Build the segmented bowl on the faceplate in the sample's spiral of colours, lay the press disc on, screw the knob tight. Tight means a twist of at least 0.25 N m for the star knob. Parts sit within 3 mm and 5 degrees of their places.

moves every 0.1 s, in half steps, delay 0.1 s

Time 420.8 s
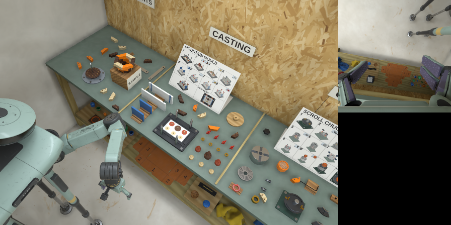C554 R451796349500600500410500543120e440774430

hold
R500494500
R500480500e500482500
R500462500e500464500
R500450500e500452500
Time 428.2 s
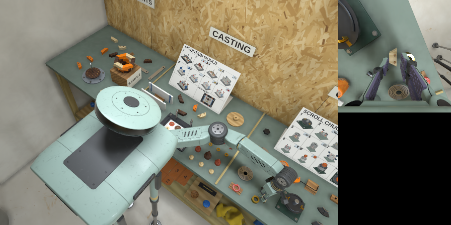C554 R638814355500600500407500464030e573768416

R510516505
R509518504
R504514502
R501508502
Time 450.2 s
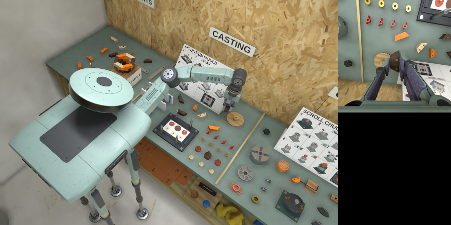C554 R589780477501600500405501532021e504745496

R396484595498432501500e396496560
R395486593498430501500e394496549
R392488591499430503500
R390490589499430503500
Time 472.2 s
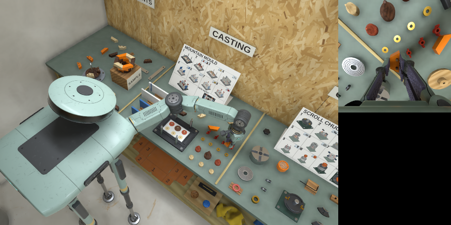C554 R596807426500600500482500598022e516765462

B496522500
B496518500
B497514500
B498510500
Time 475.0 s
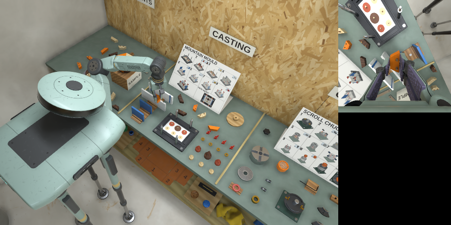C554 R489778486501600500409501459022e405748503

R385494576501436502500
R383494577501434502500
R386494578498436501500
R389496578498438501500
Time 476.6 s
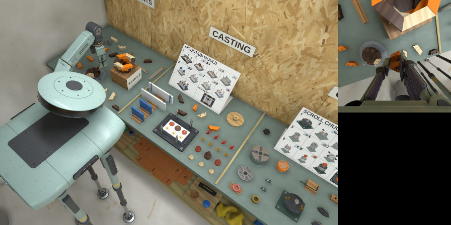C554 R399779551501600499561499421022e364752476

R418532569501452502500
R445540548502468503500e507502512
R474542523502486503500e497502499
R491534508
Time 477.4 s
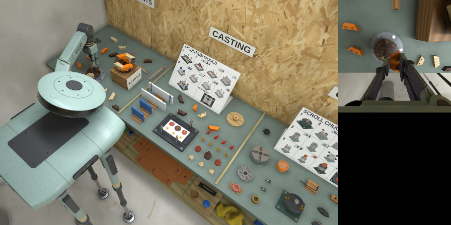C554 R386789562500600501579500439022e364754478

R502514496
R506530494
R504556495
R502574499
R498576501
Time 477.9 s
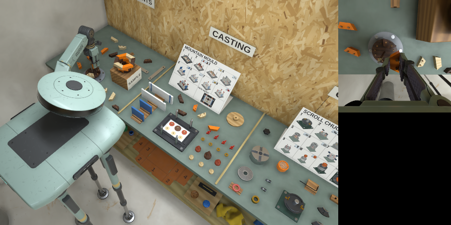C554 R387799561500600501579500438022e361759477

R497566502
R497548502
R495536503500498500500
R497524502
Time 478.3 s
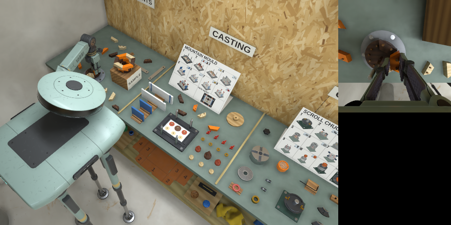C554 R387809561500600501579500439022e359764476

R497528502
R497534502
R499530503
hold
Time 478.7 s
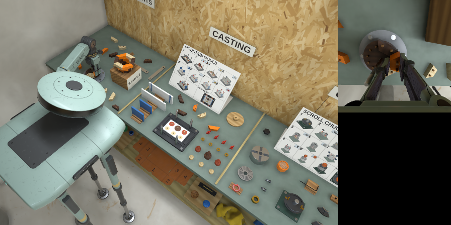C554 R386812561500600501579501439022e358765476

R499518503
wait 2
R499510503
R499502503
R501490502
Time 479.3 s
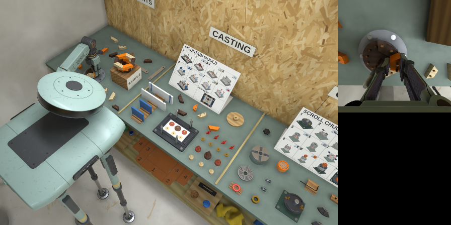C554 R386812561500600501579500439022e358765476

R501480502
R502476499
R501482497
R502490499
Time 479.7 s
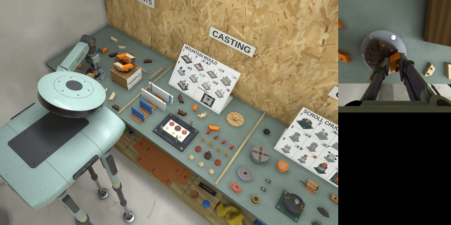C554 R386808561500600501579500439022e359763476

hold
hold
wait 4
R500488500
R502474499
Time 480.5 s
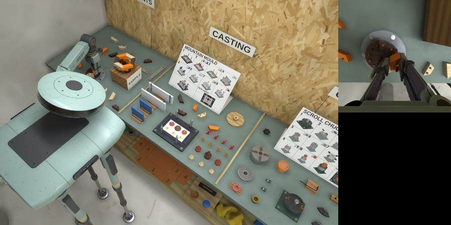C554 R387807561500600500579500439022e359763476

R511454503
R525446510
R548456524
R565480540
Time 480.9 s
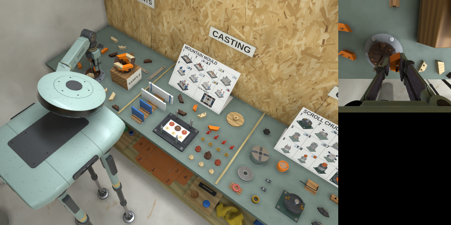C554 R393797564500600500579500439022e364758480

R571508565
R559532584
R535556594
R514572590
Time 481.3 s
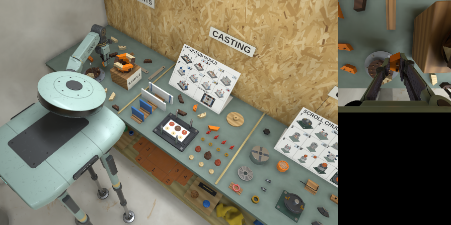C554 R403803579500600499579499439022e378761495

R498576565
R494572539
R494556518
R496544505
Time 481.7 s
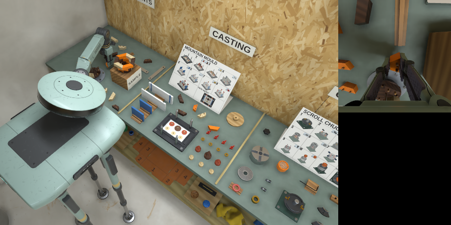C554 R403817588500600500579500439022e384769501

R500530500
R499522498500500500508
R500512500
R500508500
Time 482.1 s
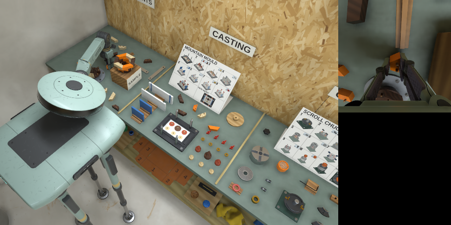C554 R403822588500600500579500439022e383771501

R500506500
R500508500
R500508500
R500508500500500500512
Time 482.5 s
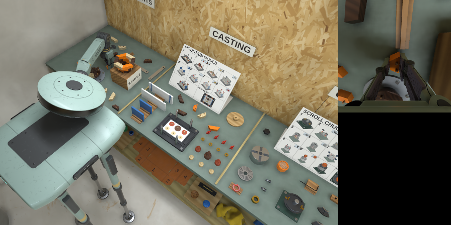C554 R403823588500600500579500439022e383771501

hold
hold
hold
hold
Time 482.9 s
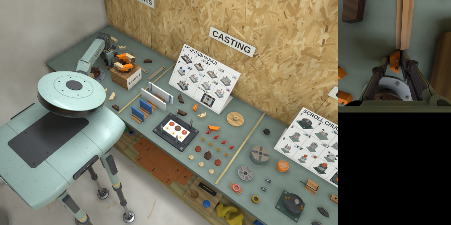C554 R403823588500600500579500439034e382772501

hold
R500498500
R500496500
R500496500
R500498500
hold
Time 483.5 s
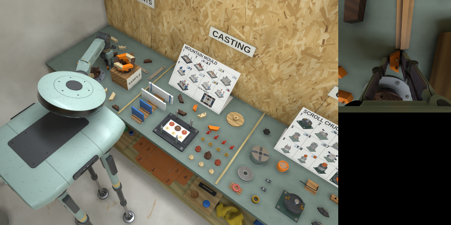C554 R403823588500600500579500439034e382771501

hold
R500500500500500500478
hold
hold
hold
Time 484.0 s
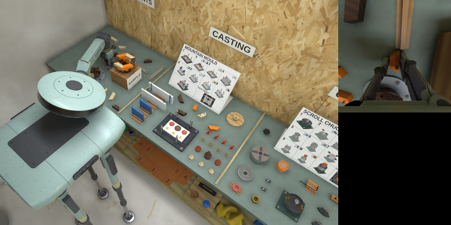C554 R403823588500600500579500439022e382771501

hold
hold
hold
hold
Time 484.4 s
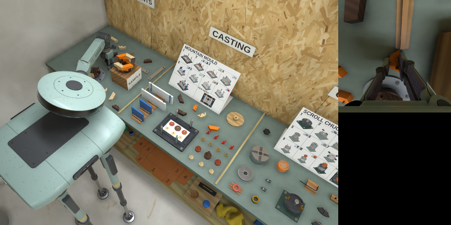C554 R403823588500600500579500439022e382771501

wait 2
R500486500
R499470498
R497440495
R493418488
R481402469
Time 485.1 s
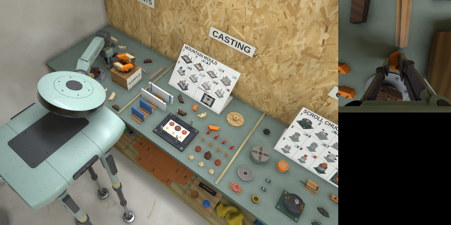C554 R402814588500600500579500439022e383766500

R469404446
R454424422
R444450405497502499500
R443480404
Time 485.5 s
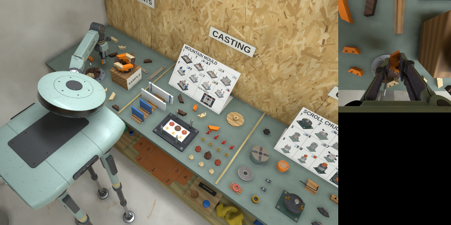C554 R395797576500600501579501439022e372757488

R452500415
R470522443
R485536472
R495542491
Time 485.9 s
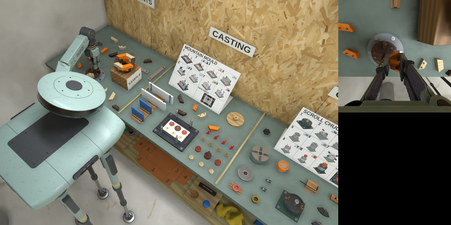C554 R387798561500600500579500438022e361758476

R496540498500500500500
R500532500
R500522500
hold
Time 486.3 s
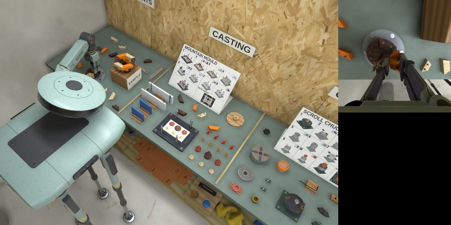C554 R387805560500600500579500438022e359761476

R500504500
hold
hold
R500510500
R498520501
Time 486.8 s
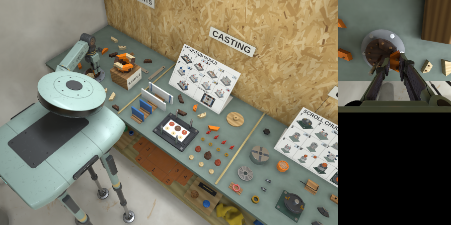C554 R387806560500600500579500438022e359762476

R495526503
R493526504
R495522503
R498518501
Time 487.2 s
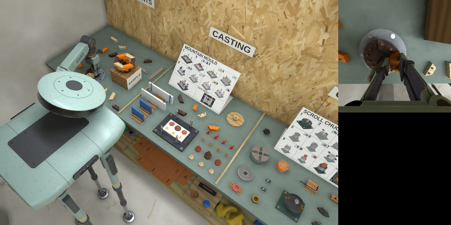C554 R386811561500600500579500438022e358764476

R500516500
R500514500
hold
hold
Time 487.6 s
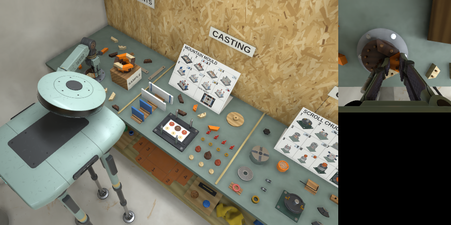C554 R386814561500600500579500438022e358765476

R500502500500500500510
R500502500500500500504
hold
R498502501
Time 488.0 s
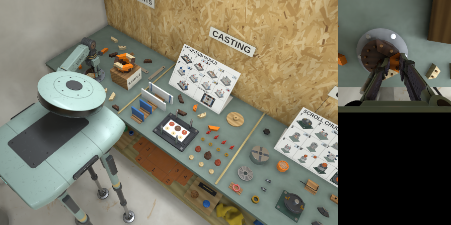C554 R386814561500600501579500438026e358765476

R498498501
R500482500
R500460500
R500426500
R502402499
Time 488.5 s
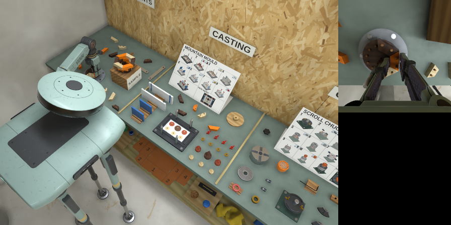C554 R386807561500600500579500439026e359762476

R504396495500502500500
R509404488500508500514
R525428464498526501500
R541452437498546501500
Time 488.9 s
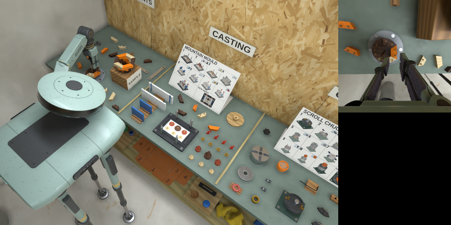C554 R387789559500600501576500435029e363753475

R556480411500560500500
R562498398500568500500
R566512393499574498500
R571522390497578499500
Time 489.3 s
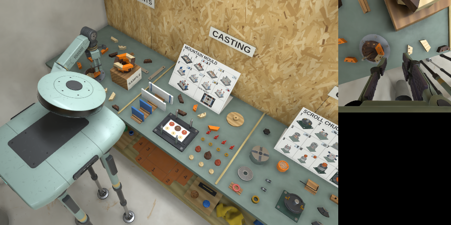C554 R400785538500600501536501407040e356754465

R569528391497576499500e475510456
R569532391497574499500e479506459
R569536391497574499500e480520472
R570544393497574499500e484518477
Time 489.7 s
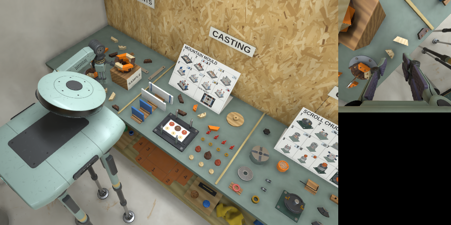C554 R414791516499600501483501401040e351756457

R563558400497570499500e486512478
R558568408497564499500e486522490
R542570434498546497500e489536502
R523566465498524497500
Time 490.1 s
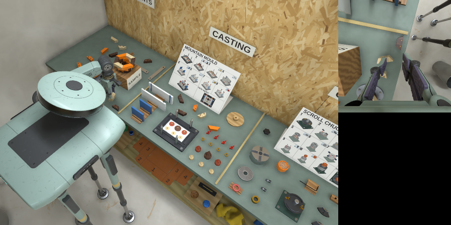C554 R425802499499600501446500416040e349760455

R509556488
R504546495499504498500
R502534499
R500524500
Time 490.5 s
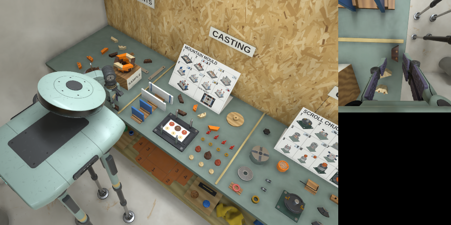C554 R427813497500600501440500420040e347766455

hold
R500504500
hold
hold
R503510498
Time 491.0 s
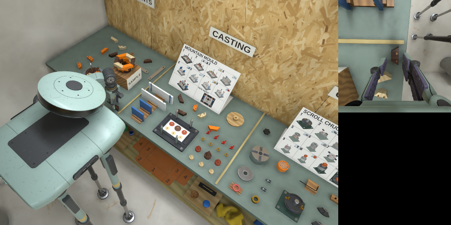C554 R427815497500600500440501420040e347767455

R504518495
R506528494
R502530496500500500494
R502528499
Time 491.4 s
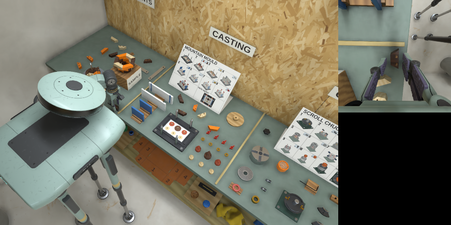C554 R427820496500600500440500420040e347769456

R500518500
hold
hold
hold
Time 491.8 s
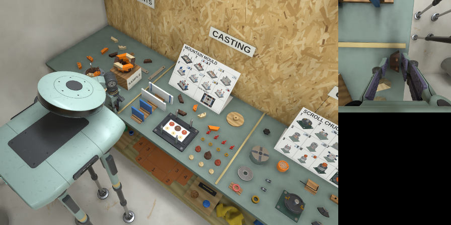C554 R428823496500600500440501420034e347770456

R500500500498500501478
hold
hold
hold
hold
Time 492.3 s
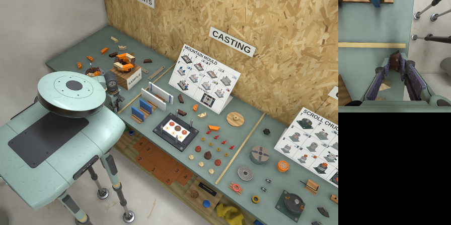C554 R428823496500600500440500420022e347770456

hold
hold
hold
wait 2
R500488500
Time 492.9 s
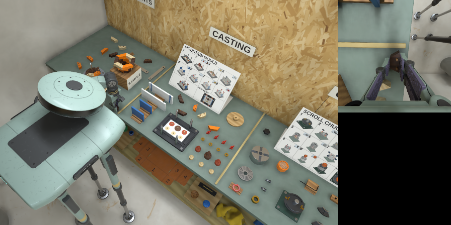C554 R428823496500600500440500420022e347770456

R500470500
R496440505
R491416512500502500500
R471404532500508500500e505466490
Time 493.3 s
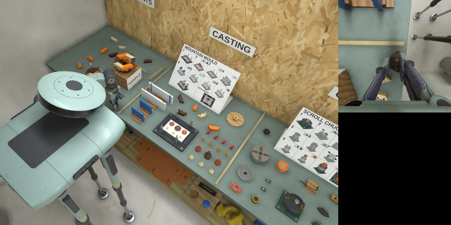C554 R426809498500600500439500421022e348765456

R453408553500512500500e510448478
R435420573500516500500e508458483
R426434586500520500500e508480502
R420452592500522500500e510480505
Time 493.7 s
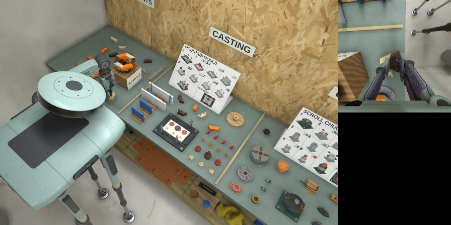C554 R415795510501600500431500427022e349758453

R416462597501522502500e514474510
R413466599502524503500e514486522
R415472598504524502500e513502537
R412478601501524502500
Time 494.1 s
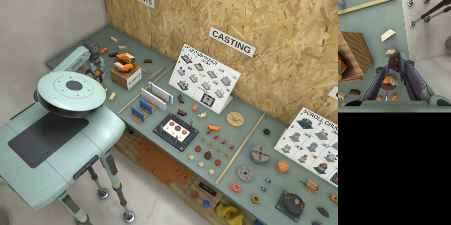C554 R395786533501600500419501441022e352756458

R411482600501522502500
R413490599501522502500e529496550
R413496599502524503500e537480548
R420508594504522502500e537490552
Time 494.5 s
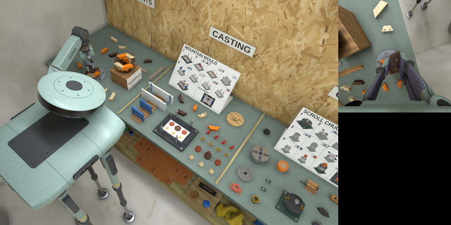C554 R380784550501600499412500453022e358755469

R428524582504520502500e530510552
R448548560502514503500
R472564534502508503500
R490568514
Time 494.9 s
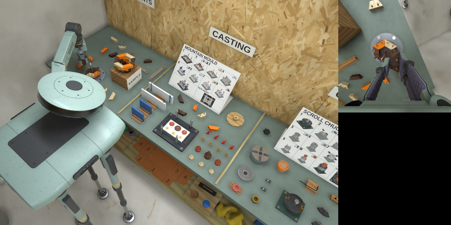C554 R369792563500600500407500462022e362758477

R496564505
R498550501
R500542500
R502530499
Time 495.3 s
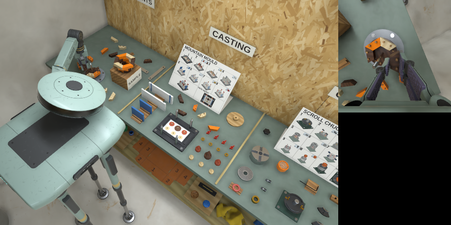C554 R369803563500600500407500463022e359764476

R500524500
hold
hold
hold
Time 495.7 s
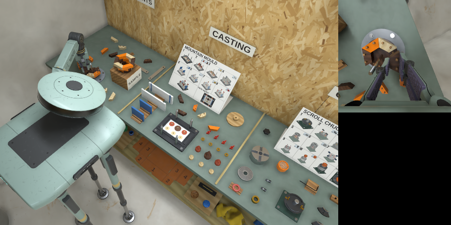C554 R369806563500600500407500463022e358765476

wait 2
R502510499
R502522499
R504528500
R507524503
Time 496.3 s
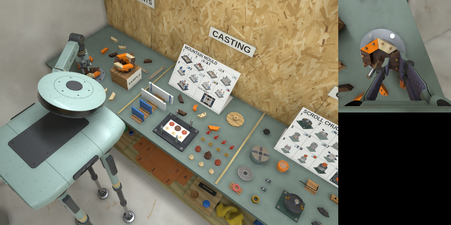C554 R369810563500600500407500463022e357767475

R507522503
R503518501
R500516500
R500512500
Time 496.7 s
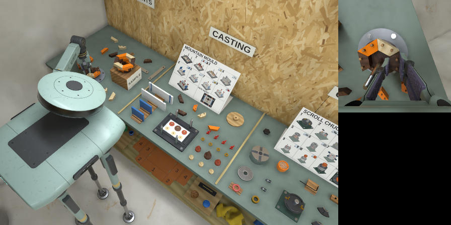C554 R370813563500600500407500463022e357769475

R500510500
hold
hold
R500502500500500500510
R500502500500500500504
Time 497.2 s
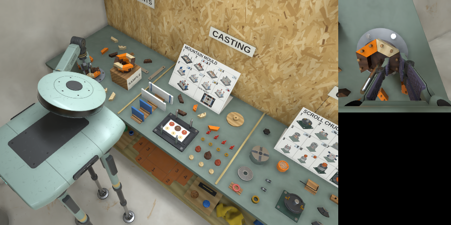C554 R370814563500600500407500463022e357769475

hold
hold
R501490502
R500472500
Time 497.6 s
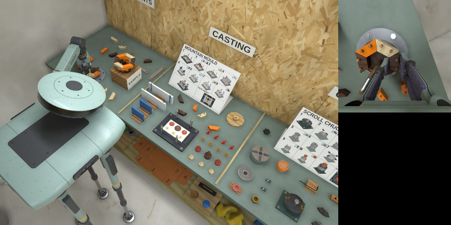C554 R370813563500600500407500463026e357769475

R500442500
R499410498
R502398499
R504406495500498500500
